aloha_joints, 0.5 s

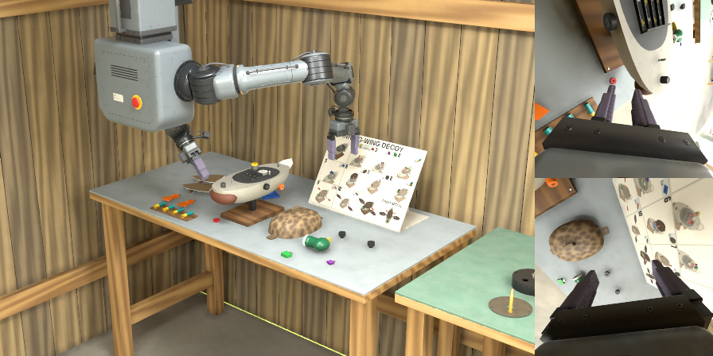R joints 104 50 -119 81 -74 12 -137, 539 -400 1053, -1 0 -100, 98 -21 -1, 94. L joints 76 40 -125 134 -16 -29 -57, 241 0 960, 5 -63 -77, -49 -69 53, 31. Torso joints 766. Base. Camera -1668 -2050 1941, 70 64 -34, 67 -74 -1
[1.334, 0.692, -2.180, 2.335, -0.280, -0.512, -0.992, 0.32, 1.811, 0.866, -2.071, 1.419, -1.288, 0.203, -2.386, 1.00, 0.766, 0.000, 0.000, 0.000]

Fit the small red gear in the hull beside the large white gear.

[1.108, 0.724, -2.182, 2.207, -0.087, -0.418, -1.937, 0.32, 1.814, 0.867, -2.070, 1.420, -1.291, 0.204, -2.386, 1.00, 0.765, 0.000, 0.000, 0.000]
